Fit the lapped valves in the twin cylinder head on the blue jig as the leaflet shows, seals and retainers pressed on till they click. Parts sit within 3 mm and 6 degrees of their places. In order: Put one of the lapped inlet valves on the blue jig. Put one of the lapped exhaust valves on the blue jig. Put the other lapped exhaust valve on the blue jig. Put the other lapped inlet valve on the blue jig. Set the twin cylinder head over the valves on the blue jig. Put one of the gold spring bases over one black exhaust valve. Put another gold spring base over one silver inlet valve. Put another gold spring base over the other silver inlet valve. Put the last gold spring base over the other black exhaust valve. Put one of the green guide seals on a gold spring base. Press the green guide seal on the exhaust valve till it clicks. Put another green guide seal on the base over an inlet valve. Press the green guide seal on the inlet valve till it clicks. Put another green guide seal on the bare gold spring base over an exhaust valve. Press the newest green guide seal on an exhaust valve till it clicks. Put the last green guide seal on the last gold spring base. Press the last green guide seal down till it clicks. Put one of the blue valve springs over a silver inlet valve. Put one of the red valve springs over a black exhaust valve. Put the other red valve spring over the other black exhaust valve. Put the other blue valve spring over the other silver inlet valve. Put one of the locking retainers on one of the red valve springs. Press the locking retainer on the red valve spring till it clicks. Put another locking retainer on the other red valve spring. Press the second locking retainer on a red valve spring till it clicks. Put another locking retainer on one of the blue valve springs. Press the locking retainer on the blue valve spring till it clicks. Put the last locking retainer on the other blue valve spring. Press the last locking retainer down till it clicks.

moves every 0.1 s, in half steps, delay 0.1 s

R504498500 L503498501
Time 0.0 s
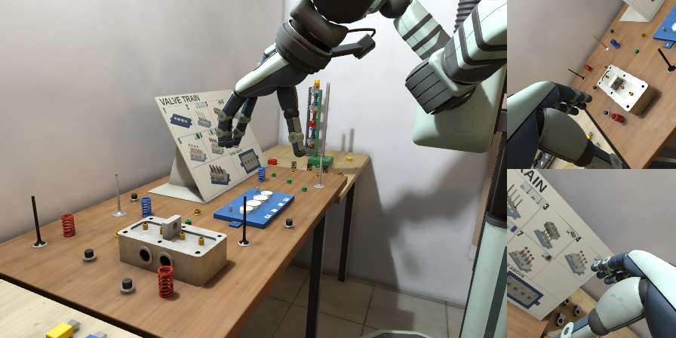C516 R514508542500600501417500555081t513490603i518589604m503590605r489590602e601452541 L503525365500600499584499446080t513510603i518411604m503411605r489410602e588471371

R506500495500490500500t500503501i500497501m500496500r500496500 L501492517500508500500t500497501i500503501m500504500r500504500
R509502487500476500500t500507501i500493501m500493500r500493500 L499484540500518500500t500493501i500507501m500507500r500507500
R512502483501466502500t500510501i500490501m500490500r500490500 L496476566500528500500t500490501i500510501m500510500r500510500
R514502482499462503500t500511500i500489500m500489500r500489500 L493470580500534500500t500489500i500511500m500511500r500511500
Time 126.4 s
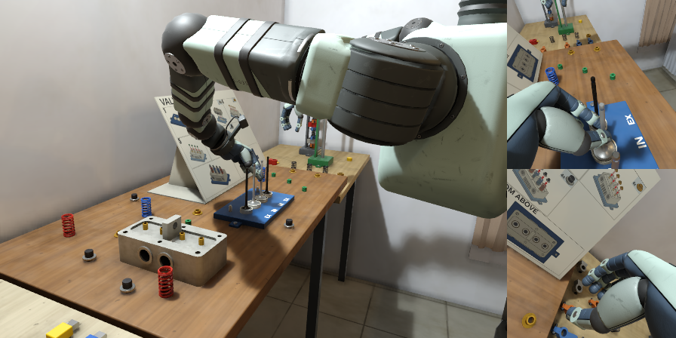C516 R531550551500600500422500562030t513518605i518561605m503561605r490561602e602480490 L504568472561577479479491403000t512471605i514455606m506464560r492466553e476493395

Lt500505500i499494500
Lt500507500i499490500m500500501r500500501
Lt500508500i499489500m500500502r500500502
Lt500505500i499493500
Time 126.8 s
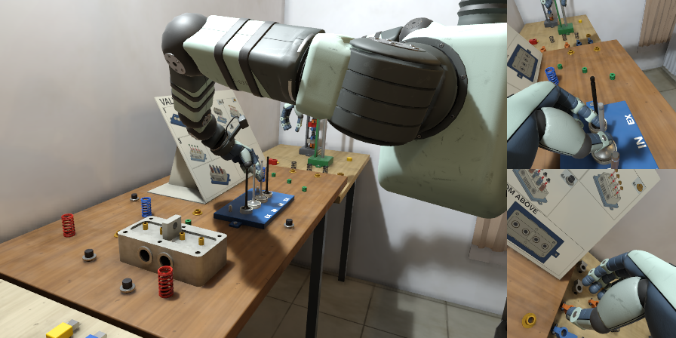C516 R531549551500600500422500562030t513518605i518561605m503561605r490561602e602480490 L504568472561577479479491403006t512475605i513450606m506464560r492466553e476493395

Lt500501499m500500502
hold
hold
Lt500499500
L491488500
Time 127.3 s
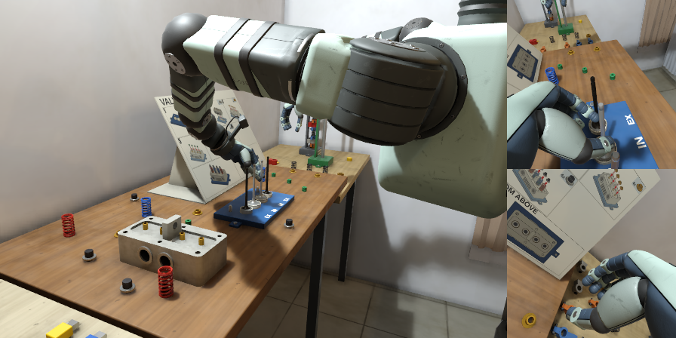C516 R531549551500600500422500562030t513518605i518561605m503561605r490561602e602480490 L504568472561577479479491403012t512479604i513443606m506464562r492466555e476493395

L478470504
L468458508
L468456508
L476466505
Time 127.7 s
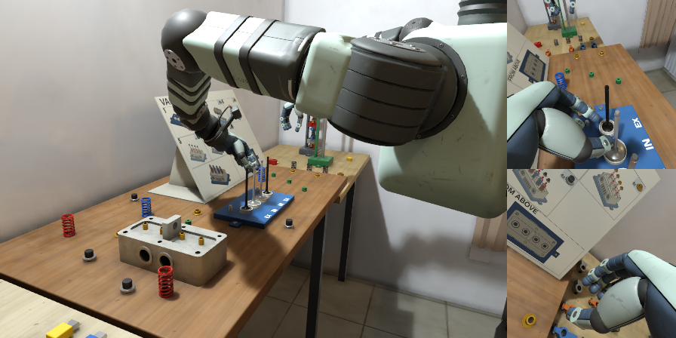C516 R531549551500600500422500562030t513518605i518561605m503561605r490561602e602480490 L498560474561577479479491403012t512478604i513443606m506464562r492466555e476491395

L487484501
hold
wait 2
Lt500501500i500498500
Lt500508501i499490501
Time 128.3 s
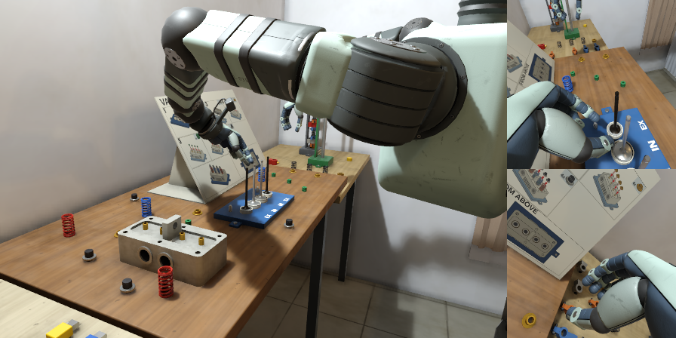C516 R531549551500600500422500562030t513518605i518561605m503561605r490561602e602480490 L497558474561577479479491403012t512478604i513443606m506464562r492466555e476491395

Lt500519502i499479501
Lt500527500i500473499
Lt500525498i501477497
Lt500516497
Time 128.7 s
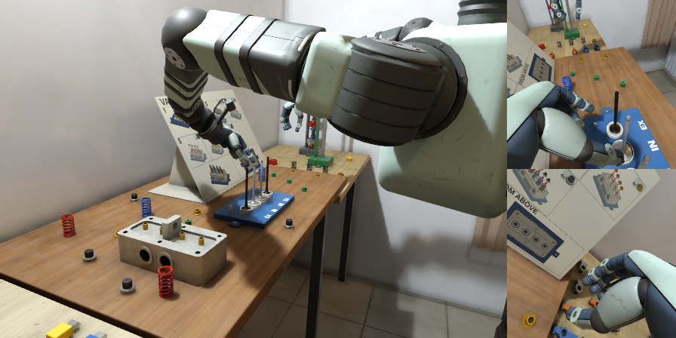C516 R531549551500600500422500562030t513518605i518561605m503561605r490561602e602480490 L497559474561577479479491403044t512499606i512420606m506464562r492466555e476491395

hold
hold
hold
L491498471504502509500t501497501i500508501
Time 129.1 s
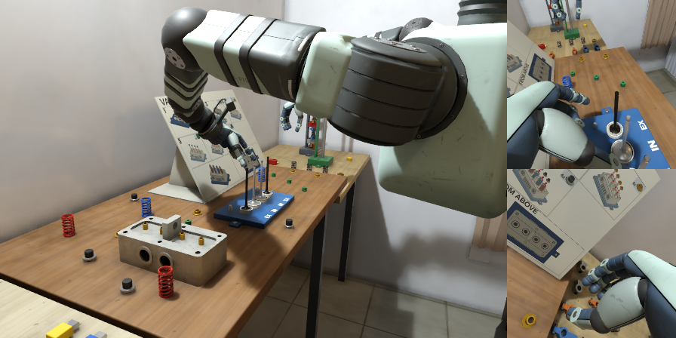C516 R531549551500600500422500562030t513518605i518561605m503561605r490561602e602480490 L497559474561577479479491403060t512510603i513411604m506464562r492466555e476491395

L482498442507506519500t501493501i500512497
L473498418508508527500t501491498i500513492
L468498404511510532500t500489493i500506494
L465500397513510533500t500490490i500503494
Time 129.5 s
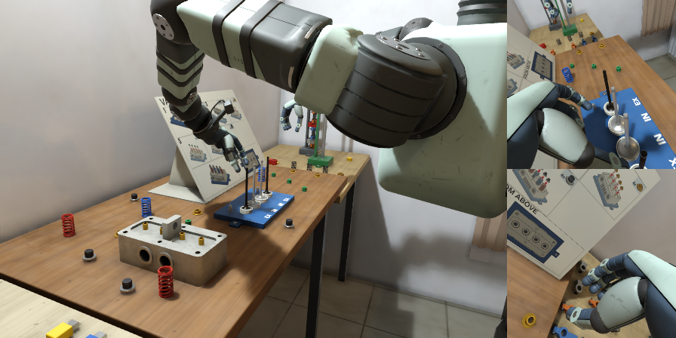C516 R531549551500600500422500562030t513518605i518561605m503561605r490561602e602480490 L492559462548586481476492403045t513502604i513425600m506464562r492466555e475482388

L467500396513510533500t499496494i499502496
L467502396513510533500t500497496i500502498
L465502397513512533500t500499500i500502500m500500499r500500499
L465502397513512533500t500499498i500500499m499500500r500500501e507460426
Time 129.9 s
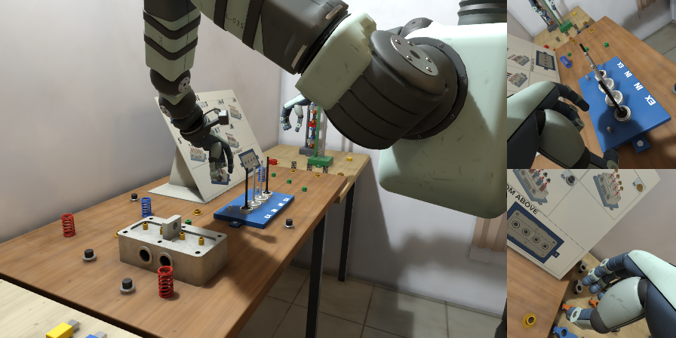C516 R531549551500600500422500562030t513518605i518561605m503561605r490561602e602480490 L482560438520597489469496405036t513494596i513427596m506464562r492466555e476464369

L466502399513510533500t500499500i500502499r500500499
L465504397516510534500m500500499
L465504397516510534500t500500499i500500499m500500501r500500501
L466504399515510533500i500499500r500500501
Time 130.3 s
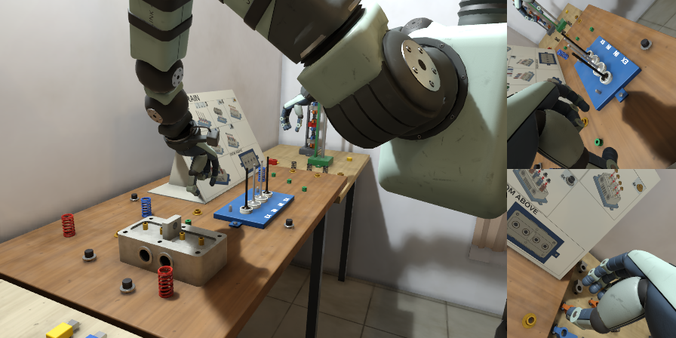C516 R531549551500600500422500562030t513518605i518561605m503561605r490561602e602480490 L473561416495600500464498407034t513493595i513429594m505464562r492466555e478458350

L468504403515512533500m500500501
L473504418515510526500
L481502436511506519500e512500450
L489502463505504511500e507498481
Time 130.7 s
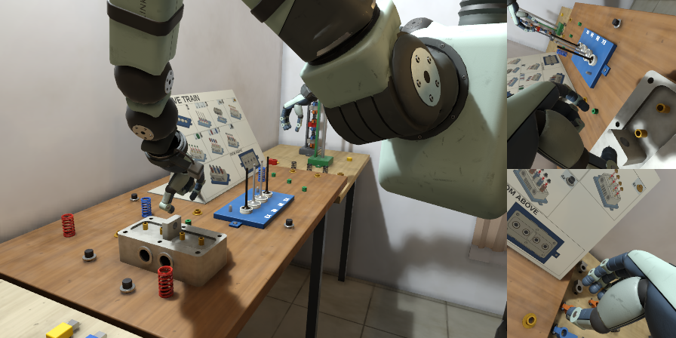C516 R531549551500600500422500562030t513518605i518561605m503561605r490561602e602480490 L467561400477597511458500409035t513494594i513428595m505464563r492466556e480457336

hold
hold
hold
hold
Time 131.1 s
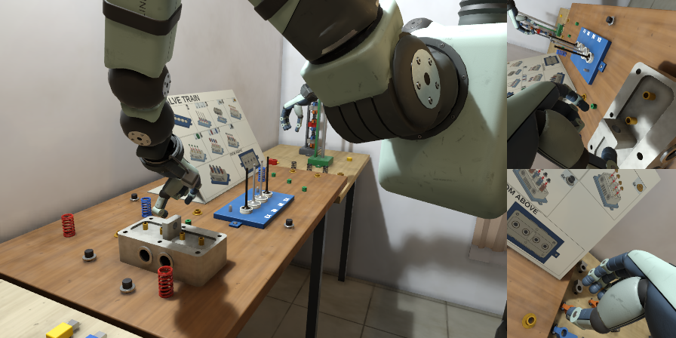C516 R531550551500600500422500562030t513518605i518561605m503561605r490561602e601480490 L466561398474596512457500410035t513494594i513428595m505464563r492466556e481457334

hold
L501496497
hold
hold
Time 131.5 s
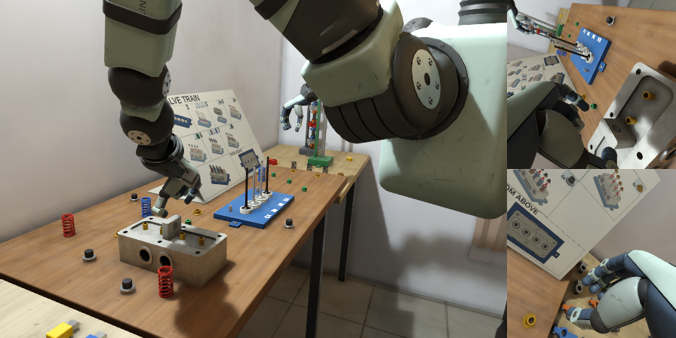C516 R531549551500600500422500562030t513518605i518561605m503561605r490561602e601480490 L466561397474596512457500410035t513494594i513428595m505464563r492466556e481457334

hold
L496522502501500502500
L489542505
L486546507
L489538505
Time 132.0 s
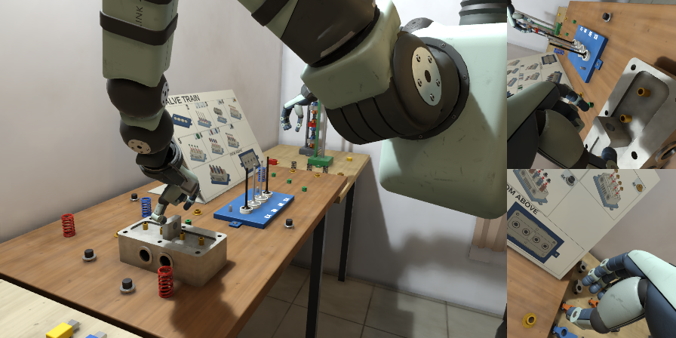C516 R531549551500600500422500562030t513518605i518561605m503561605r490561602e601480490 L464567398474596512457500410035t513494594i513428595m505464563r492466556e476462336

L496520502
hold
hold
Lt500499499i500502498
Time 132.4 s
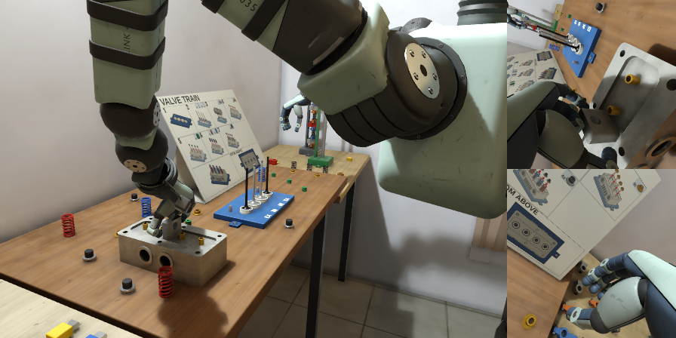C516 R531549551500600500422500562030t513518605i518561605m503561605r490561602e602480490 L463571399474596512457500410035t513494594i513428595m505464563r492466556e474465337

Lt500496497i500505497
hold
Lt500496497i501504498
Lt500496499i500503500
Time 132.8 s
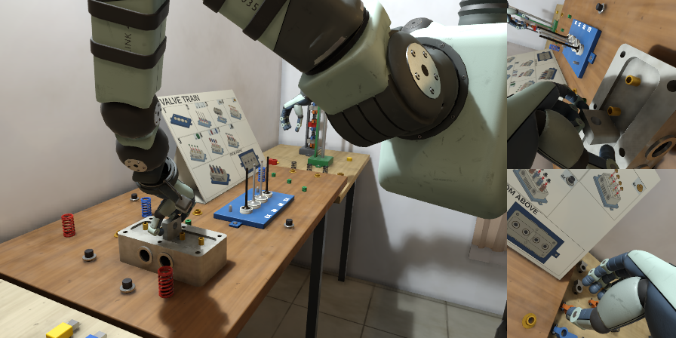C516 R531549551500600500422500562030t513518605i518561605m503561605r490561602e601480490 L463571399474596512457500410030t513491592i513432592m505464563r492466556e474465337

Li501505500
Lt500495500i500505500
Li500499500
Li500499500
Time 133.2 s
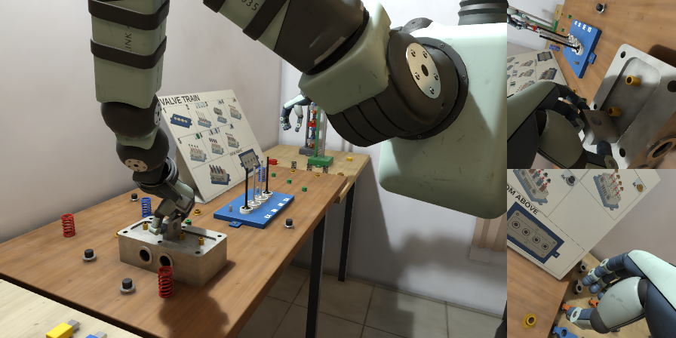C516 R531549551500600500422500562030t513518605i518561605m503561605r490561602e602480490 L463571399474596512457500410024t513487591i513435592m505464563r492466556e474465337

Lt500498499i501506498m500500499
Lt501487496i503518493m500500498r500500498
Lt503477492i505526487m500500497
Lt503474490i505527485r500500497
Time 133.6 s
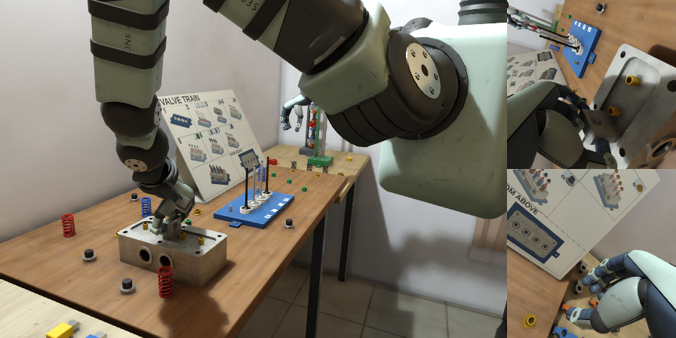C516 R531549551500600500422500562030t513518605i518561605m503561605r490561602e602480490 L463571399474596512457500410021t513484590i513436591m505464561r492466555e474465337

Lt503473489m500500497
L501500497500500500500i505527484m500500497r500500498
Lr500500498
Lm500500497r500500498
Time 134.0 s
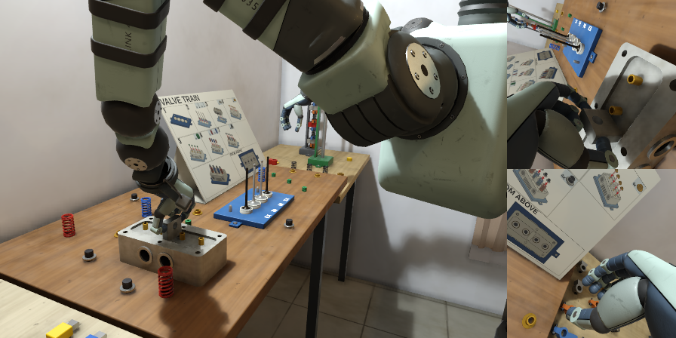C516 R531549551500600500422500562030t513518605i518561605m503561605r490561602e602480490 L463571399473596512458499409021t514483591i515436592m505463558r492466552e475464337

hold
L501492497t503473488m500500497r500500498
L501486497
L501476497
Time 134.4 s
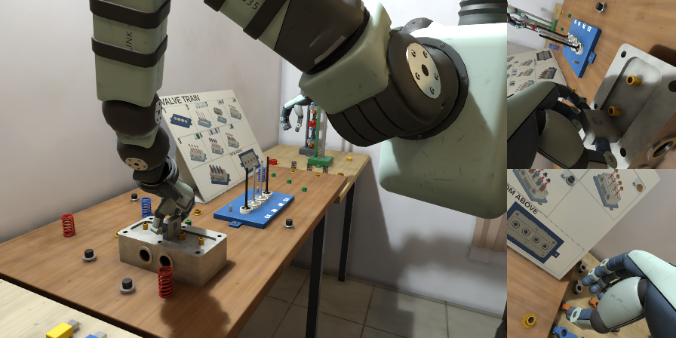C516 R531550551500600500422500562030t513518605i518561605m503561605r490561602e602480490 L463571399474596511457499410021t514483591i514436592m505463555r492466550e475464337

L502468499m500499498r500499498
L505460502
L508458503
L509456500
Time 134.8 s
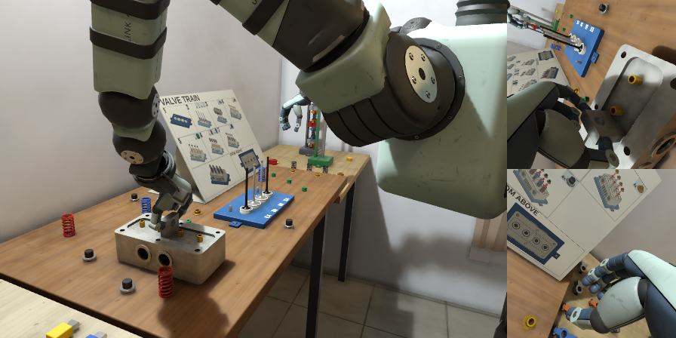C516 R531549551500600500422500562030t513518605i518561605m503561605r490561602e602480490 L462567398474596511457499410021t516484593i514437592m505463553r492465548e477461336

Lt501472485r500499499
hold
hold
hold
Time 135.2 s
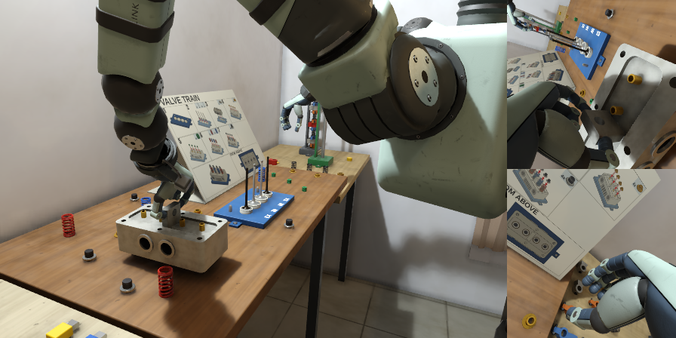C516 R531549551500600500422500562030t513518605i518561605m503561605r490561602e602480490 L463563398474596512457499410021t516484592i514437592m505462553r492464547e480459335

L504486500
L507486501
L508484503
L508486503
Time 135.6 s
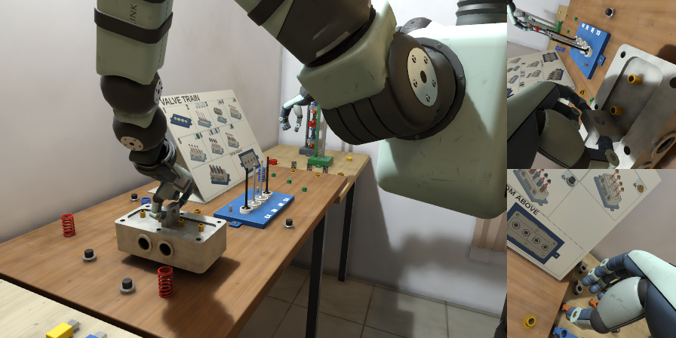C516 R531549551500600500422500562030t513518605i518561605m503561605r490561602e602480490 L463563399474596512457499410021t516484593i514437592m505462553r492464547e479458335

hold
hold
hold
L506464499500510500500
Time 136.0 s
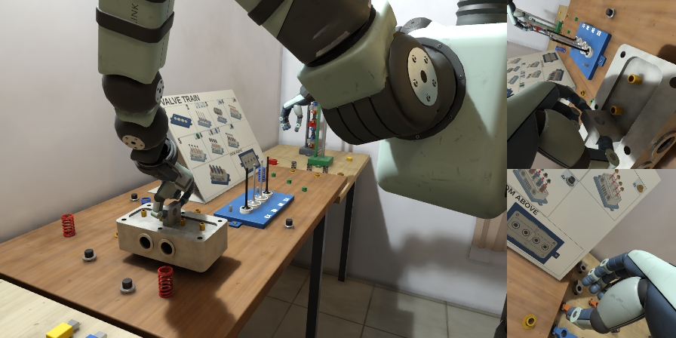C516 R531549551500600500422500562030t513518605i518561605m503561605r490561602e602480490 L463563399474596512457499410021t516484593i514437592m505462553r492464547e479458336

L508440503500520500500
L515426513501528502500
L521430521498534501500
L526434532498538501500
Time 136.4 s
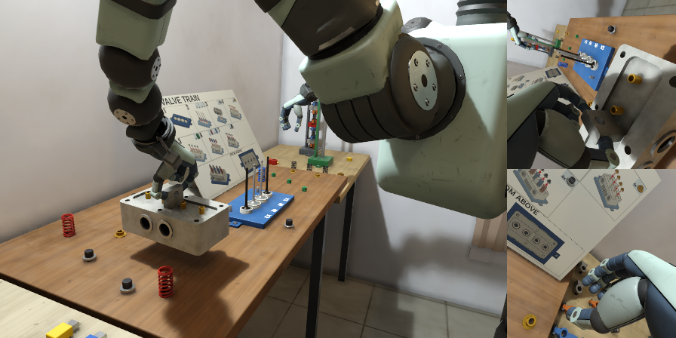C516 R531549551500600500422500562030t513518605i518561605m503561605r490561602e602480490 L464554401475596516444499417021t516484593i514437592m505462553r492464547e484454336

L527442538498538501500
L532450545500536500500
L533456546500536500500
L537458551501538502500
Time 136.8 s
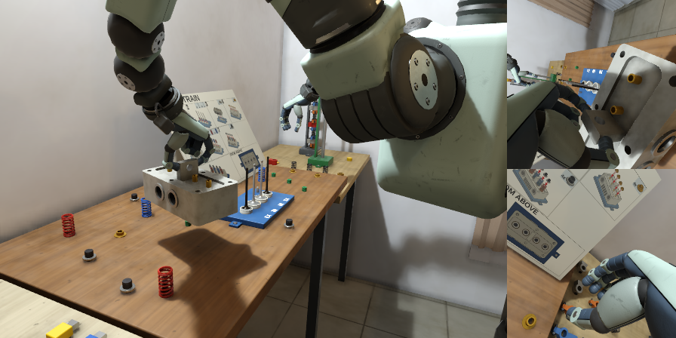C516 R531550551500600500422500562030t513518605i518561605m503561605r490561602e602480490 L470544410480596521423498436021t516484593i514437592m505462553r492464547e487450342

L539462555501538502500
L541466558500538500500
L540468561500536500500
L541470565501536502500
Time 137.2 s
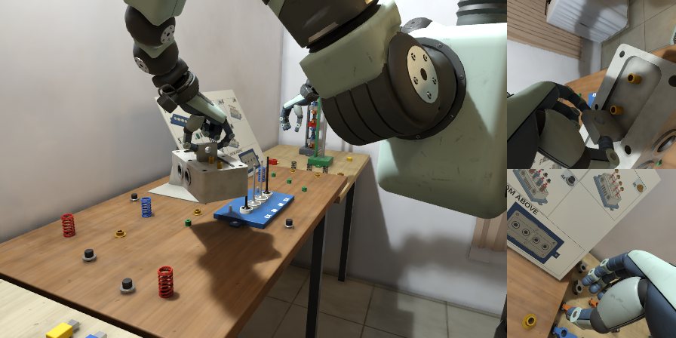C516 R531549551500600500422500562030t513518605i518561605m503561605r490561602e602480490 L477539423486596525408497460021t516484593i514437592m505462553r492464547e487449352

L544472566501538502500
L545474567501538502500
L545474567501536502500
L544476566501536502500
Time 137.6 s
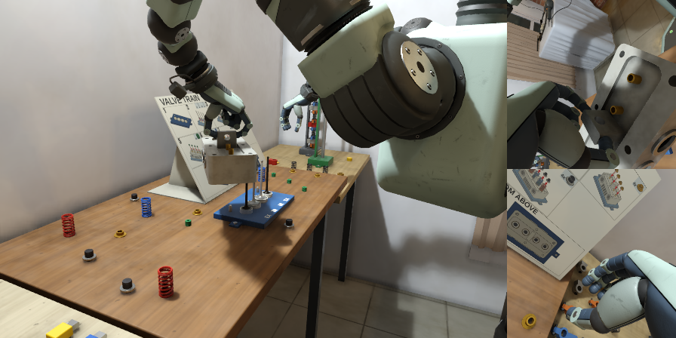C516 R531550551500600500422500562030t513518605i518561605m503561605r490561602e602480490 L486536438493596528401496487021t516484593i514437592m505462553r492464547e487451366

L543476564500538500500
L540478563500538500500
L539480564501536502500
L538482562501536502500
